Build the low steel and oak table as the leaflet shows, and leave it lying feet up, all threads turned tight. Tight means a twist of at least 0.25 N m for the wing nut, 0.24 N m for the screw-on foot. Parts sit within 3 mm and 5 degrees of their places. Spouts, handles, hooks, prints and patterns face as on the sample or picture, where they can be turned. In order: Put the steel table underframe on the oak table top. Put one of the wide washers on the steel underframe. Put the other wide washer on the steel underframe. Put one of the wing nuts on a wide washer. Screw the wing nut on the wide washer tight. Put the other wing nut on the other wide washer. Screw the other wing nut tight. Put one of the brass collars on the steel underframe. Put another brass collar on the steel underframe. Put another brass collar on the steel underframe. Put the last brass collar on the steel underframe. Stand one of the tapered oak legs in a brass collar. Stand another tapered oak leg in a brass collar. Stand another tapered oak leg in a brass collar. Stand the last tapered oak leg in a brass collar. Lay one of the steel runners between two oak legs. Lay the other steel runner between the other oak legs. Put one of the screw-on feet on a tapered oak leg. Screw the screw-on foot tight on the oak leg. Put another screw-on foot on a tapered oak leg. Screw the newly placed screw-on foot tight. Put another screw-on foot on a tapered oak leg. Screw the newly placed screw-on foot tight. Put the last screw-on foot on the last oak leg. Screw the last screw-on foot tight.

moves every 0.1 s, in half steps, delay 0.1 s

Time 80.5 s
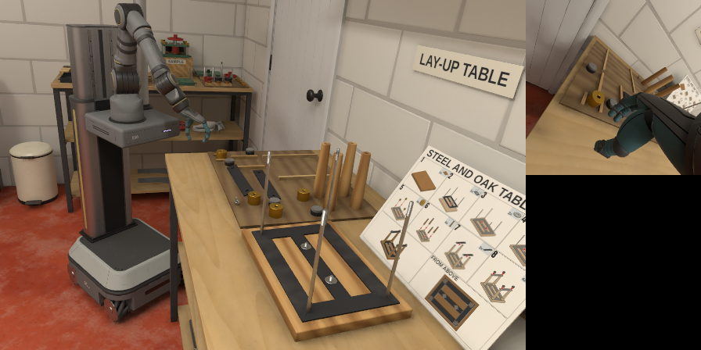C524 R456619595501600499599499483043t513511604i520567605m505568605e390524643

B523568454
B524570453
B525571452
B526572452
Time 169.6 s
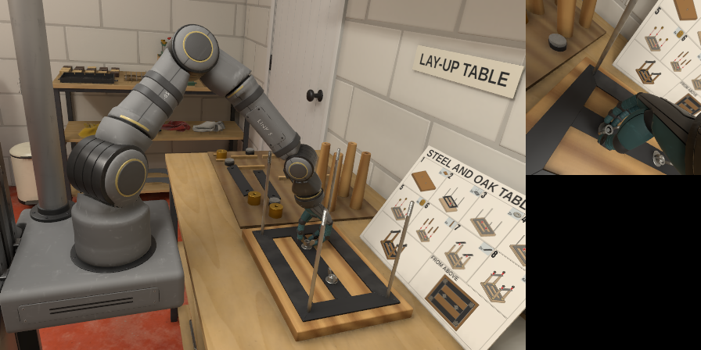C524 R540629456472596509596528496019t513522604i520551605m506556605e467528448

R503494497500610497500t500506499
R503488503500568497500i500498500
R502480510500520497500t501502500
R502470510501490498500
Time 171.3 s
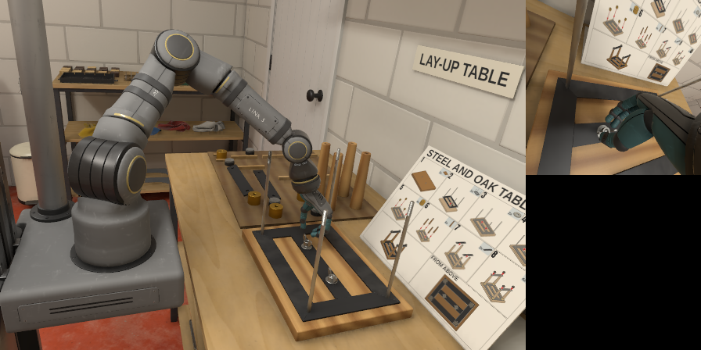C524 R540623457478596518589528463017t513525604i520554605m505554605e461528452

Re534460437
Re533466439
Re532472440
Re532476443
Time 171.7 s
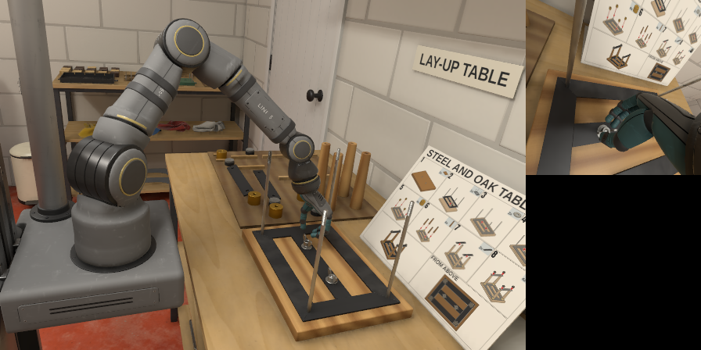C524 R540623457478596518589528463017t513525604i520554605m505554605e466522442

Re532480443
Re528484448
hold
hold
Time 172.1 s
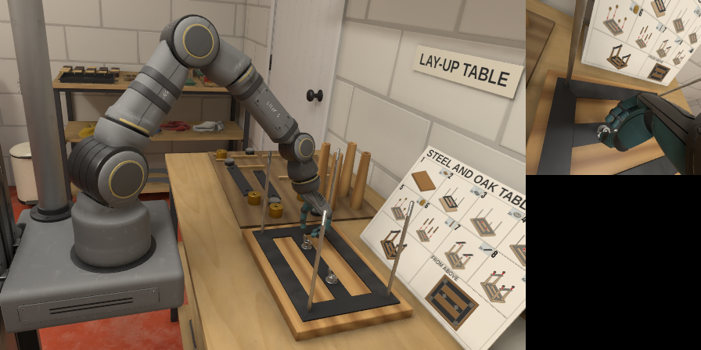C524 R540623457478596519589528463017t513525604i520554605m505554605e471520434

hold
hold
hold
R501498498500492500500t500498500i500501500m500501500
R500498494500454500500t500497500i500503500m500503500
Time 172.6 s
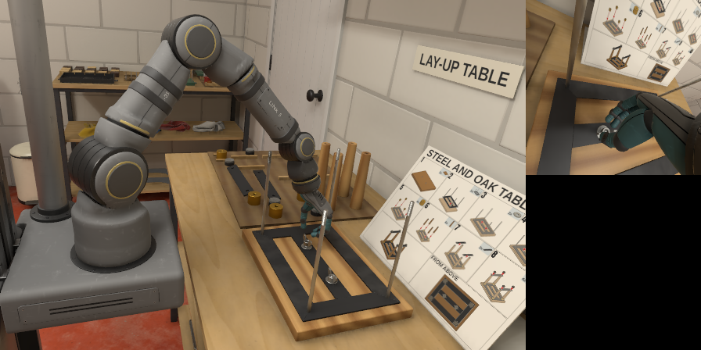C524 R540623457478596518589528463017t513525604i520554605m505554605e471520433

R499496492500408500500
R499496492500372500500
R500496497500352500500
R499496502501346498500
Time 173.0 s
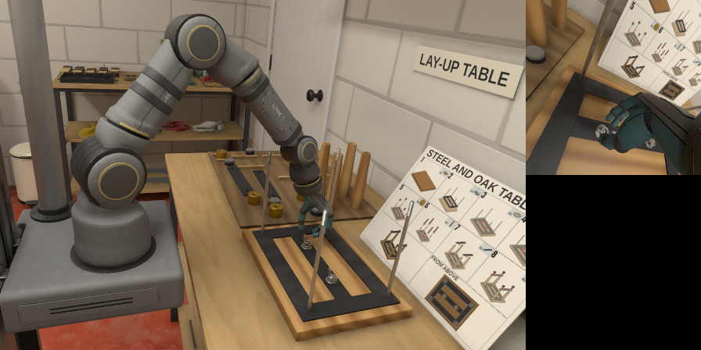C524 R539623456471596506596529507022t513522604i520557605m505557605e477518422

R497494503503342500500e570536376
R497494503504342498500
R499492502506342500500t500502500i500498500m500497500
R497494500504344501500t500503500i500499500m500498500
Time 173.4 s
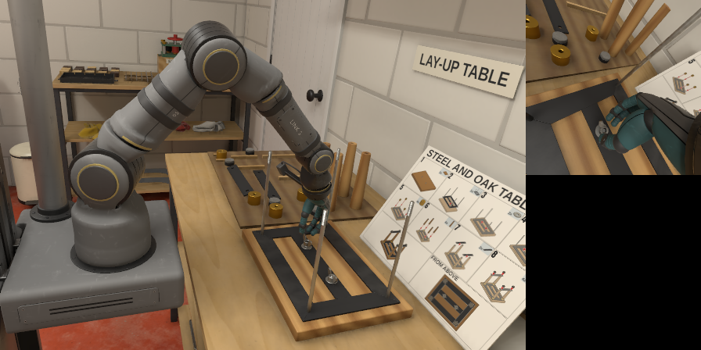C524 R539623456476595482558529576023t513522604i520557605m505557605e488525405

R497496497504344501500t501513497i500494499m500494498
R495498496502344501500t500501500i500499500m500499500
R497498495502342501500t501510497i499495499m500494498
R497498495502344501500t499495502i500501501m500501501
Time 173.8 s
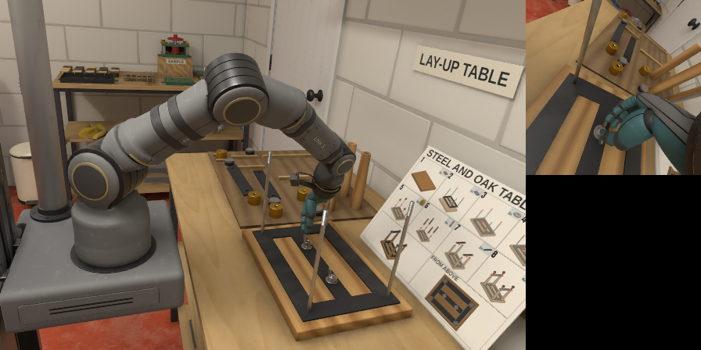C524 R539623455497596471481528594012t513529603i520553605m505553605e496536400

R496500492502344501500t500503500i500498500m500498500
R496500492502344501500t499494502i501502501m500503501
R499500492500344500500
R501506493500352500500
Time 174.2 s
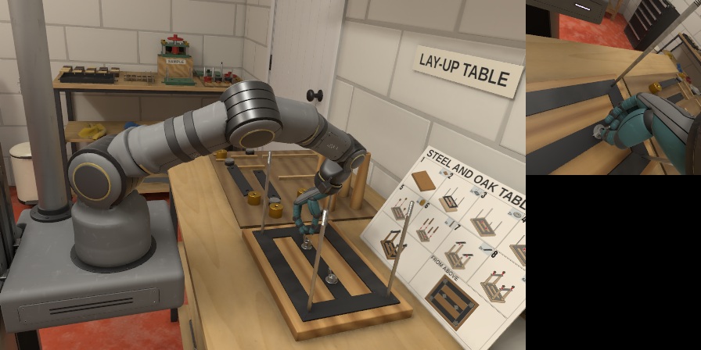C524 R539623454520596479417527549012t513528604i520553605m505553605e501543404

R502514494499370502500
R501524496499424502500
R500532500500488500500
R499530502500556500500
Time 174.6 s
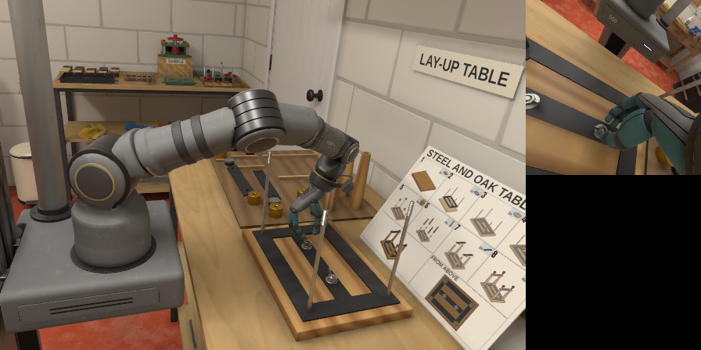C524 R539625454528596494404527491017t512525604i520554606m505554605e502546408

R499524504500604500500e503508474
R500514506500634500500
R500506506500646500500
R502502507500650500500
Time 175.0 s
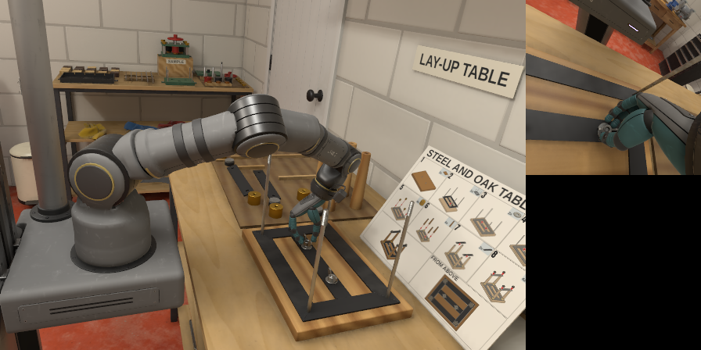C524 R539629455522596481412528540017t512525605i520554606m505555605e502546404

R503500505500650500500
R506500505502650501500m500499500
R506500502502652501500
R507498501503652500500t501501500
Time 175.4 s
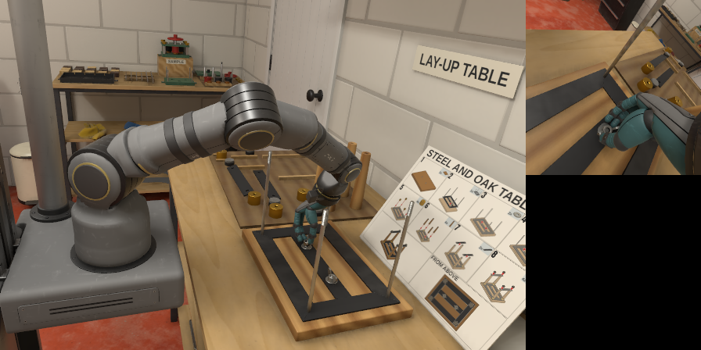C524 R539629455501596471468528591018t512524605i520554606m506555605e498538400

R507498501501652498500
R508500499500650500500t502501500
R507500498500650500500
R507500495500650500500m500499500
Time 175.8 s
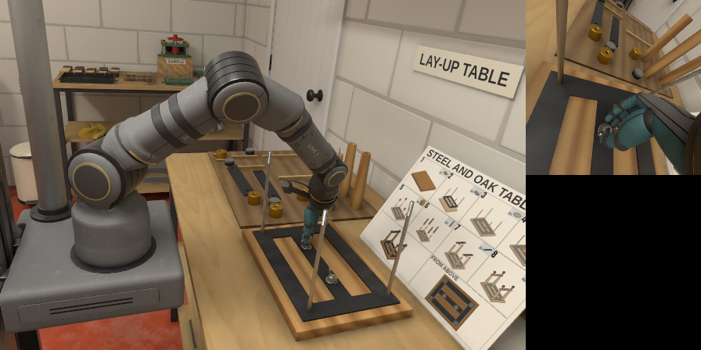C524 R539629456479596479544528585018t511524605i520554606m506555605e490527405

R507498495501652498500t503502499
R507498495500652497500
R507496495500652497500m499498500
R505494494500650497500t502501500
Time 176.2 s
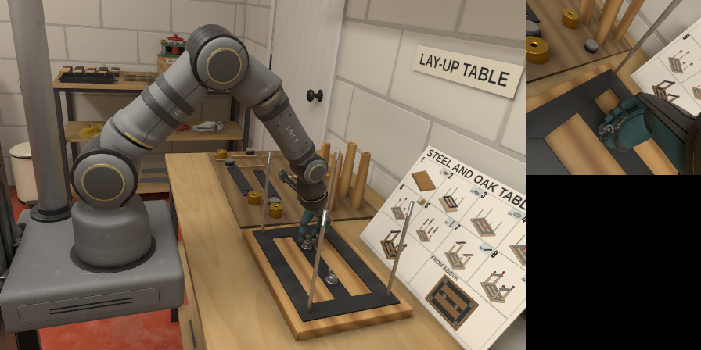C524 R539630456470595500592529526017t513525604i520554606m506555605e480521424

R505490494498636496500t502498500i500503500m499501500
R503482497498556496500t502497500
R500472503500464497500m500502499
R499464504500390500500t501498500
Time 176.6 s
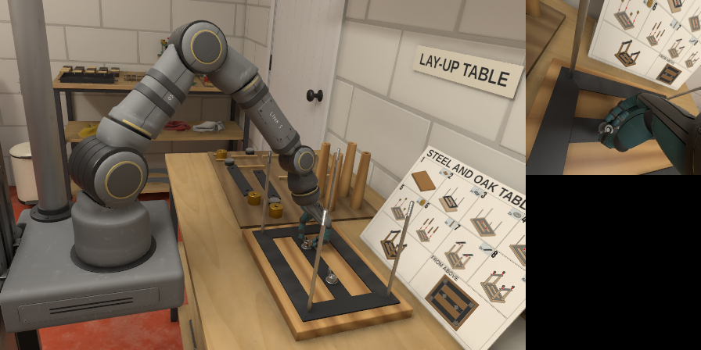C524 R540628456476596517591528471022t514522604i520556606m505556606e473521434

R499464504500354500500t500499500
R499470504501340498500t498500500
R499478504503334497500
R499486504504332498500
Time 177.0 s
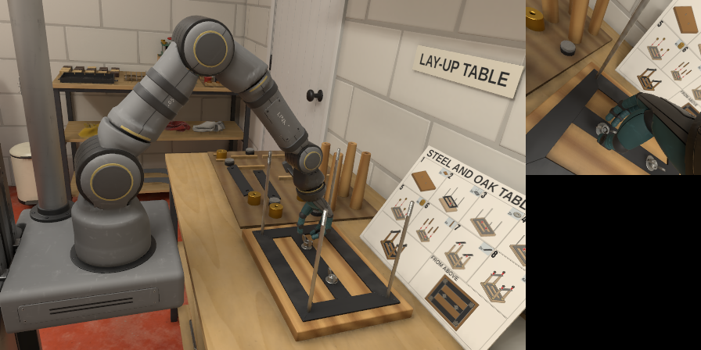C524 R539624456470595495587529539023t514521604i520557606m505557605e481520415

R497490503504332498500
R496492502504332501500
R496494499504334501500t500502500i500497499m500498500
R497496497504336501500t500503500m500499500
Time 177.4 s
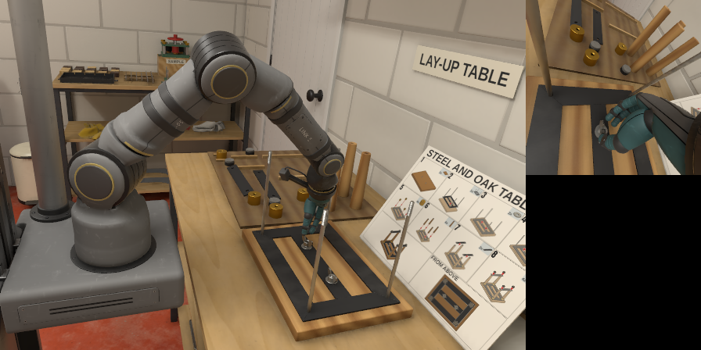C524 R538623456485595474523529593023t513522604i520557606m505557605e491529403

R497498495503336500500t501513497i499493498m500494498
R498500493502336501500t500501500i499500500m500499500
R498500493500336500500t501510497i499496499m500495498
R499500492500336500500t499495501i500502501m500501501
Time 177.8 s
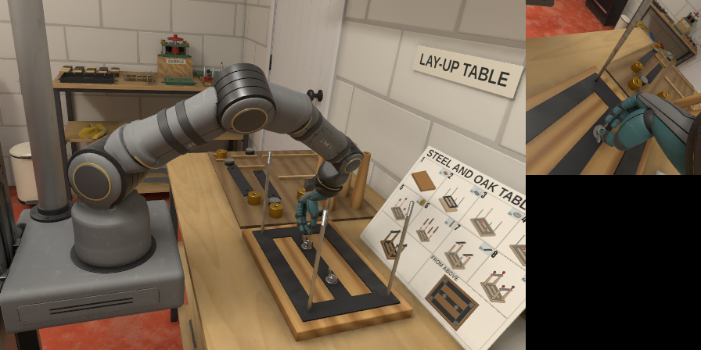C524 R539623455510596473442528577012t513528603i519553604m505553604e499539404

R499500492500338500500t500504499i500499500m500498500
R499506492499346502500t501509497i500496499m500496499
R501512493499366502500t500496502i501501501m500501501
R501524496499422502500
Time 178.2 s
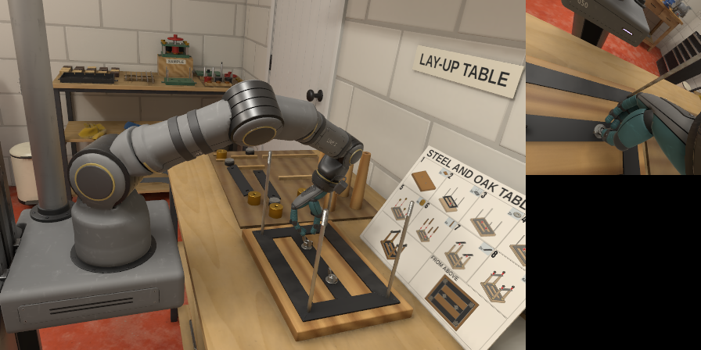C524 R539623454527596490404528506004t514533602i519551604m505551604e501543409

R501532498500488500500t499491503
R499532502500558500500e509518489
R499524504500606500500i500501500
R499512507500636500500
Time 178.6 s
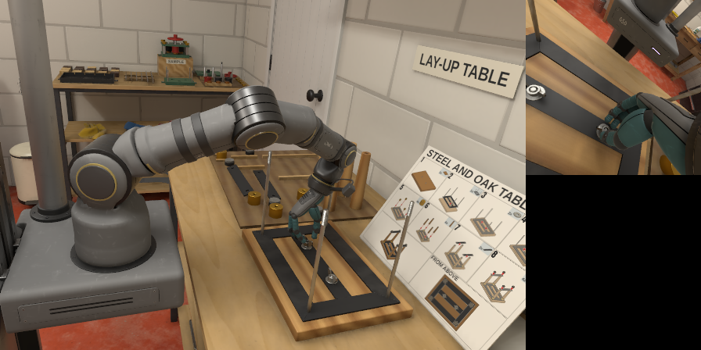C524 R539628454528596492404528499016t513525605i520553606m505554605e502546409

R500506506500648500500
R502502507500652500500
R505500507502654501500
R506500505502654501500
